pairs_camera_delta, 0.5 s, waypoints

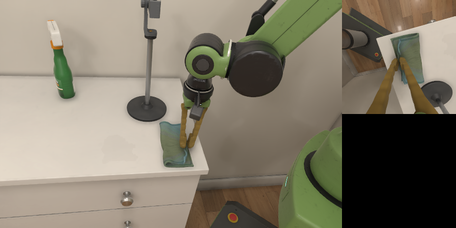R 44 76 661, -11 77 63, -99 -2 -14, 2. Camera 491, 10 -77 -63

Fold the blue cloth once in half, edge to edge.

position x=+11 y=-2 z=+1 grip=+25
